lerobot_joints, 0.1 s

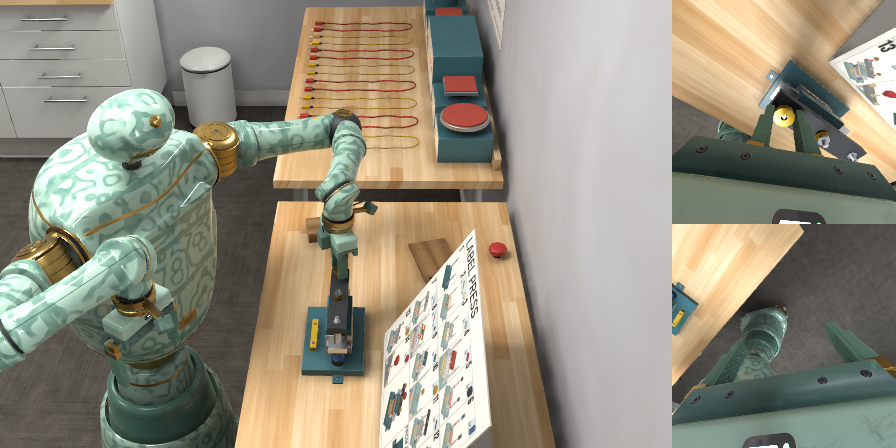R joints 126 64 -85 124 -115 137 -167, 360 -278 1143, 0 0 -100, 0 -100 0, 110. L joints 86 62 -77 128 125 -116 -22, 391 256 960, 0 0 -100, 81 -59 0, 27. Torso joints 299. Base. Camera 1171 -887 2147, -45 65 -61, 84 55 -3
{"right_j1.pos": 125.6, "right_j2.pos": 64.4, "right_j3.pos": -84.8, "right_j4.pos": 123.8, "right_j5.pos": -114.6, "right_j6.pos": 136.7, "right_j7.pos": -167.4, "right_grip.pos": 100, "left_j1.pos": 85.8, "left_j2.pos": 62.1, "left_j3.pos": -77.1, "left_j4.pos": 127.9, "left_j5.pos": 125.2, "left_j6.pos": -116.4, "left_j7.pos": -22.3, "left_grip.pos": 24, "t1.pos": 299.5, "forward.pos": 0.0, "left.pos": 0.0, "turn_left.pos": 0.0}

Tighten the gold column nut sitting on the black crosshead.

{"right_j1.pos": 125.7, "right_j2.pos": 64.3, "right_j3.pos": -84.8, "right_j4.pos": 123.8, "right_j5.pos": -114.5, "right_j6.pos": 136.7, "right_j7.pos": -167.4, "right_grip.pos": 100, "left_j1.pos": 82.4, "left_j2.pos": 61.6, "left_j3.pos": -73.3, "left_j4.pos": 128.0, "left_j5.pos": 125.9, "left_j6.pos": -119.2, "left_j7.pos": -48.0, "left_grip.pos": 0, "t1.pos": 299.5, "forward.pos": 0.0, "left.pos": -0.1, "turn_left.pos": 0.0}
